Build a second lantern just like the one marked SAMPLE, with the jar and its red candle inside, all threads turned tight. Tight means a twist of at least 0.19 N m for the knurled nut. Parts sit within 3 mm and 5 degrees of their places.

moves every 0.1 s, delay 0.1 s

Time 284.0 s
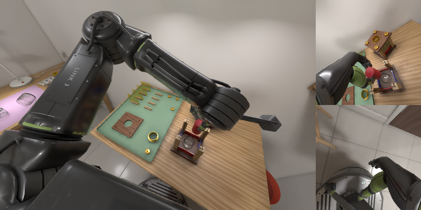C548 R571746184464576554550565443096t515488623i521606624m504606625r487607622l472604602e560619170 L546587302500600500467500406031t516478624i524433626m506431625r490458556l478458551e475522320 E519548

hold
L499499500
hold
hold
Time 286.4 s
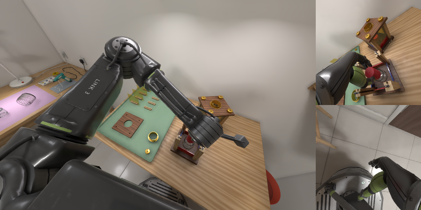C548 R571746184464576554550565443096t515488623i521606624m504606625r487607622l472604602e561619170 L545610302498600499467498406031t516478624i524433626m506431625r490458556l478458551e481535323 E519548

hold
hold
L499500500
L499502500
L500504500
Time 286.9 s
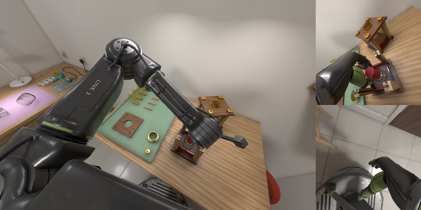C548 R571746184464576554550565443096t515488623i521606624m504606625r487607622l472604602e561619170 L545611302498600499467498406031t516478624i524433626m506431625r490458556l478458551e481535323 E519548

L500505500499500500500
L499508500
L499510501
L499514501
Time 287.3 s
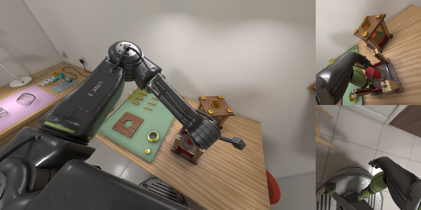C548 R571746184464576554550565443096t515488623i521606624m504606625r487607622l472604602e561619170 L545614302498600498467498406031t516478624i524433626m506431625r490458556l478458551e482537323 E519548

L499517500
L499518500e506510499
L500515501e505507499
L499510500
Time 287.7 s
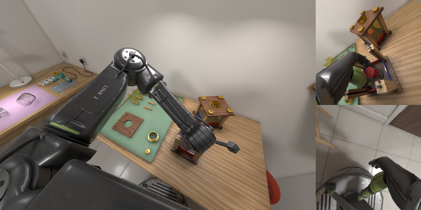C548 R571746184464576554550565443096t515488623i521606624m504606625r487607622l472604602e561619170 L546622302498600498467498406031t516478624i524433626m506431625r490458556l478458551e483542323 E519548

L499505500
L499502500
hold
L499500501
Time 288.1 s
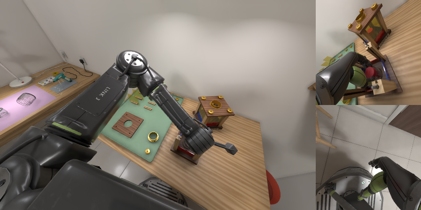C548 R571746184464576554550565443096t515488623i521606624m504606625r487607622l472604602e561619170 L546624302498600498467498406031t516478624i524433626m506432625r490458556l478458551e484543323 E519548

hold
Lt501488498i499506499m500505499r500499500
Lt500496500i500502500m500502500
Lt500501500i500499500m500499500r500501500
Lt500503500i500497500m500497500r500501500
Lt500504500i500494500m500494500
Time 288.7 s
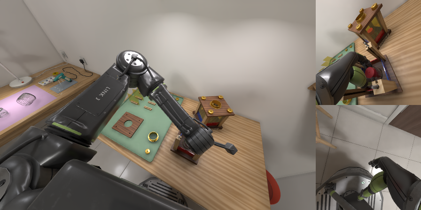C548 R571746184464576554550565443096t515488623i521606624m504606625r487607622l472604602e561619170 L546624302498600498467498406034t516480625i524432626m507431626r490458556l478458551e484543323 E519548

Lt500509500i500486500m500490500r500501502l501502502
Lt500506500i499487500r500501506l500501503
Lt500502500i499494500m500494500l500501504
Lm500498500l500501503
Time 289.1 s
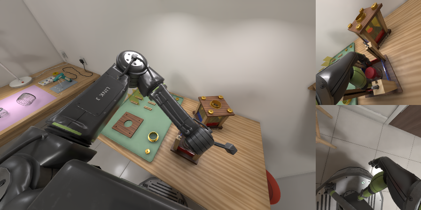C548 R571746184464576554550565443096t515488623i521606624m504606625r487607622l472604602e561619170 L546624302498600498467498406052t515487625i524419626m507421626r490459560l478459553e484544323 E519548

Lr500500502l501502504
Lm500501500r500500502
Lr500500502l501501503
Lr500500502
Lr500500502
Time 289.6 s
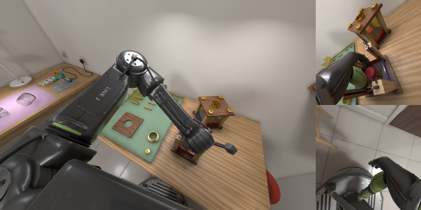C548 R571746184464576554550565443096t515488623i521606624m504606625r487607622l472604602e561619170 L546624302498600498467498406051t515486625i523420626m507421625r490459564l479461558e484544323 E519548

hold
Lt500495500i500506500m500505500
hold
Lt500495500i500506500m500505500
Lt500495500i500507500m500505500
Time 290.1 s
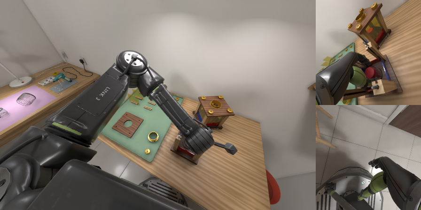C548 R571746184464576554550565443096t515488623i521606624m504606625r487607622l472604602e561619170 L546624302498600498467498406042t516482625i523425626m507425625r490460566l479461559e484544323 E519548

Lt499495500i500507500m500501500
Lt499495499i500508499
Lt500499499
Lt501494499m500504499
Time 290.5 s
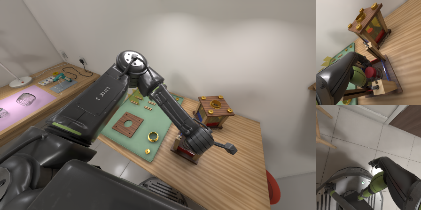C548 R571746184464576554550565443096t515488623i521606624m504606625r487607622l472604602e561619170 L546624302498600498467498406035t515479625i524431626m507427626r490460566l479461559e484544323 E519548

Lt502488498i499506498m500507498r500500497l500499498
Lt502483497i499508498m500508498l501500497
Lt502485497r500500497l501500497
Lt502485497i499509498r500500497l501499497
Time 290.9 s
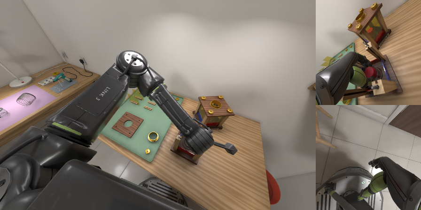C548 R571746184464576554550565443096t515488623i521606624m504606625r487607622l472604602e561619170 L546624302498600498467498406031t515477624i524432626m507430625r490460563l479461557e484544323 E519548

Ll501499498
Lr500500497l500500498
Lr500499497l500500498
hold
L499498500r500499497l500499498
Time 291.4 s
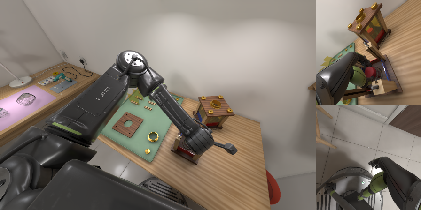C548 R571746184464576554550565443096t515488623i521606624m504606625r487607622l472604602e561619170 L546624302498600498467498406031t515477624i524432626m507430625r490459560l479461554e484544323 E519548

L499497500
hold
L498499500r500499499l500499499
L498500500
